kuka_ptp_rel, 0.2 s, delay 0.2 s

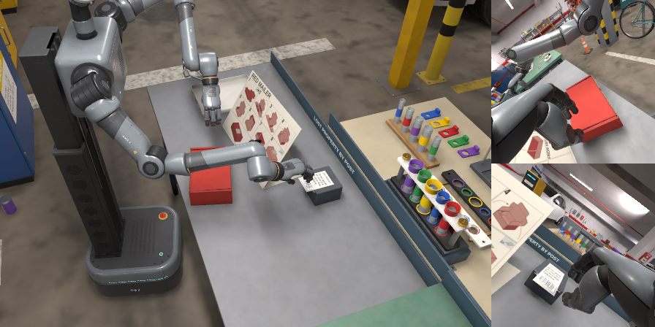R joints 29 22 6 72 48 -51 -30, 735 -323 172, 33 17 -93, 87 31 37, 30, tips 17 24 123, 26 70 124, 6 70 124, -15 70 121. L joints 96 57 -112 126 87 -18 2, 429 -13 206, -5 -2 -100, -13 99 -1, 30, tips 17 -24 123, 26 -70 124, 6 -70 125, -15 -70 121. Torso joints 766. Base. Camera 460 -1392 1353, 6 70 -71, 100 -8 0

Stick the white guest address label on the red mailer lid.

R: PTP_REL {A1 0.13, A2 -0.07, A3 0.07, A4 -0.28, A5 -0.18, A6 0.27, A7 0.17}
R: GRIP(29.6)
L: PTP_REL {A1 0.09, A2 -0.13, A3 -0.03, A4 -0.06, A5 0.03, A6 0.00, A7 0.09}
